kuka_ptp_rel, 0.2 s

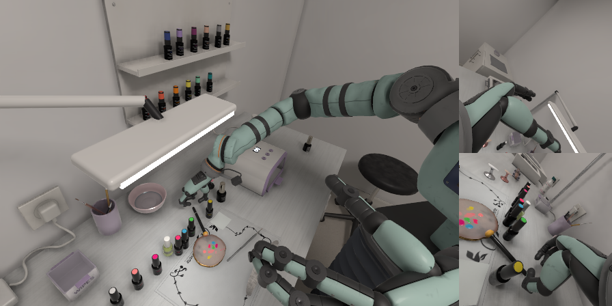R joints 29 62 -41 90 63 -46 34, 517 -349 36, 0 0 -100, 97 23 0, 11, tips 15 23 90, 14 56 92, 5 36 62. L joints 38 13 -26 137 20 -87 151, 467 15 442, 52 -85 8, -85 -51 12, 81, tips 13 10 103, 18 -89 104, 3 -89 105. Torso joints 268. Camera 568 114 588, -23 -77 -60, -97 22 10

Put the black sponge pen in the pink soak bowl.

R: PTP_REL {A1 0.10, A2 -2.37, A3 -1.12, A4 -4.04, A5 -0.16, A6 2.26, A7 -2.92}
R: GRIP(10.8)
